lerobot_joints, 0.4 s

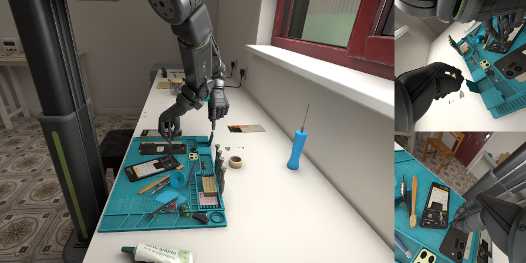R joints 60 25 -125 82 100 -61 -126, 282 -161 830, 2 -5 -100, -100 0 -2, 3, tips 12 32 104, 20 47 106, 5 48 105, -8 34 52, -18 34 47. L joints 61 4 -122 58 123 -17 -55, 434 -70 845, -6 0 -100, -13 99 1, 0, tips 28 -65 79, 24 -89 104, 5 -33 54, -8 -32 49, -18 -31 46. Torso joints 928. Base. Camera 324 -808 1180, 6 89 -45, 100 -6 2
{"right_j1.pos": 60.4, "right_j2.pos": 25.3, "right_j3.pos": -125.1, "right_j4.pos": 81.9, "right_j5.pos": 99.8, "right_j6.pos": -60.8, "right_j7.pos": -125.7, "right_grip.pos": 4, "right_thumb_x.pos": 12.4, "right_thumb_y.pos": 31.8, "right_thumb_z.pos": 104.5, "right_index_x.pos": 20.1, "right_index_y.pos": 46.7, "right_index_z.pos": 105.6, "right_middle_x.pos": 5.5, "right_middle_y.pos": 47.9, "right_middle_z.pos": 105.4, "right_ring_x.pos": -7.9, "right_ring_y.pos": 34.5, "right_ring_z.pos": 51.7, "right_little_x.pos": -18.2, "right_little_y.pos": 33.5, "right_little_z.pos": 46.7, "left_j1.pos": 61.0, "left_j2.pos": 4.3, "left_j3.pos": -122.3, "left_j4.pos": 57.7, "left_j5.pos": 123.5, "left_j6.pos": -17.2, "left_j7.pos": -54.9, "left_grip.pos": 0, "left_thumb_x.pos": 27.7, "left_thumb_y.pos": -65.2, "left_thumb_z.pos": 79.1, "left_index_x.pos": 23.6, "left_index_y.pos": -89.1, "left_index_z.pos": 104.2, "left_middle_x.pos": 4.6, "left_middle_y.pos": -33.4, "left_middle_z.pos": 53.7, "left_ring_x.pos": -7.9, "left_ring_y.pos": -31.7, "left_ring_z.pos": 49.4, "left_little_x.pos": -18.2, "left_little_y.pos": -31.3, "left_little_z.pos": 46.2, "t1.pos": 927.5, "forward.pos": 0.0, "left.pos": 0.0, "turn_left.pos": 0.0}

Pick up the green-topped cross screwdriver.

{"right_j1.pos": 60.2, "right_j2.pos": 25.2, "right_j3.pos": -125.1, "right_j4.pos": 81.5, "right_j5.pos": 99.8, "right_j6.pos": -60.8, "right_j7.pos": -126.0, "right_grip.pos": 0, "right_thumb_x.pos": 12.4, "right_thumb_y.pos": 36.1, "right_thumb_z.pos": 103.2, "right_index_x.pos": 20.2, "right_index_y.pos": 44.8, "right_index_z.pos": 105.5, "right_middle_x.pos": 5.4, "right_middle_y.pos": 46.4, "right_middle_z.pos": 104.9, "right_ring_x.pos": -8.0, "right_ring_y.pos": 34.5, "right_ring_z.pos": 51.6, "right_little_x.pos": -18.0, "right_little_y.pos": 33.6, "right_little_z.pos": 46.7, "left_j1.pos": 60.9, "left_j2.pos": 4.2, "left_j3.pos": -122.2, "left_j4.pos": 57.6, "left_j5.pos": 123.5, "left_j6.pos": -17.3, "left_j7.pos": -55.0, "left_grip.pos": 0, "left_thumb_x.pos": 27.7, "left_thumb_y.pos": -65.3, "left_thumb_z.pos": 78.9, "left_index_x.pos": 24.0, "left_index_y.pos": -92.3, "left_index_z.pos": 102.3, "left_middle_x.pos": 4.6, "left_middle_y.pos": -33.4, "left_middle_z.pos": 53.6, "left_ring_x.pos": -7.9, "left_ring_y.pos": -31.8, "left_ring_z.pos": 49.3, "left_little_x.pos": -18.1, "left_little_y.pos": -31.3, "left_little_z.pos": 46.1, "t1.pos": 927.5, "forward.pos": 0.0, "left.pos": -0.1, "turn_left.pos": 0.0}
